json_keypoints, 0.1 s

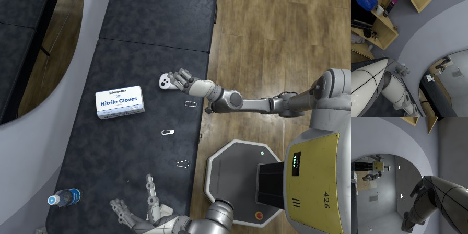R 527 -318 1010, 78 -62 -11, 49 48 72, 26, tips 15 21 122, 17 80 123, 7 47 80, -11 43 71. L 577 98 1111, 65 -74 -19, -67 -67 34, 104, tips 9 10 133, 25 -112 135, 7 -113 135, -11 -113 131. Camera 464 40 1724, 5 -26 -96, -99 -15 -1
{"right": {"points": [433.8, -243.5, 1023.5, 515.6, -329.1, 993.3, 538.4, -306.7, 1026.9], "thumb": [14.8, 20.9, 122.2], "index": [16.6, 80.1, 123.5], "middle": [6.7, 46.9, 80.3], "ring": [-10.9, 43.4, 71.4]}, "left": {"points": [499.3, 186.7, 1132.9, 535.6, 56.7, 1131.4, 617.9, 139.0, 1089.6], "thumb": [8.8, 9.9, 133.1], "index": [24.9, -112.5, 134.8], "middle": [6.5, -112.5, 135.3], "ring": [-11.4, -113.2, 131.3]}}

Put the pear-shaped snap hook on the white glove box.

{"right": {"points": [422.5, -218.0, 1003.2, 508.3, -272.1, 935.0, 530.8, -267.2, 975.3], "thumb": [14.9, 20.5, 121.7], "index": [16.4, 80.1, 123.4], "middle": [6.7, 47.1, 80.8], "ring": [-10.6, 43.5, 71.9]}, "left": {"points": [499.2, 186.7, 1132.7, 535.5, 56.7, 1131.4, 617.9, 139.0, 1089.6]}}
